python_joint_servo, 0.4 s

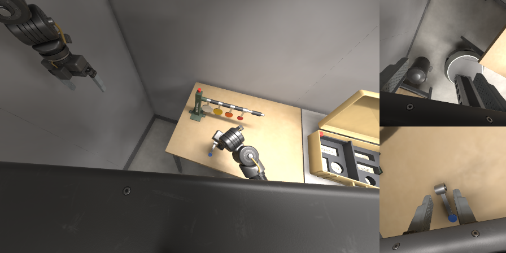R joints -1 11 -29 115 -12 -91 -105, 407 -140 81, 34 2 -94, -50 -84 -20, 35. L joints -40 135 27 113 -56 21 146, 465 416 389, 0 0 -100, 0 -100 0, 110. Torso joints 919. Camera 114 4 776, 47 3 -88, 7 -100 0
right.servo_j([-0.023, 0.187, -0.505, 2.014, -0.215, -1.595, -1.825])
right.gripper.move(0.035)
left.servo_j([-0.705, 2.355, 0.476, 1.979, -0.984, 0.371, 2.547])
left.gripper.move(0.110)
torso.move(0.919)

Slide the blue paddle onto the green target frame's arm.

right.servo_j([0.027, -0.076, -0.296, 1.798, -0.253, -1.839, -2.185])
left.servo_j([-0.702, 2.355, 0.477, 1.984, -0.985, 0.370, 2.551])
